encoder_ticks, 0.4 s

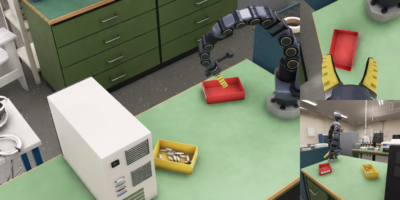R joints -1 13 -17 26 13 21 -12, 292 -7 151, -40 -37 -84, -38 90 -22, 71. Camera 223 1690 1425, 18 -75 -63, -98 -17 -8
2035,2195,1857,2347,2193,2288,1911,71

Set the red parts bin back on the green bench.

done
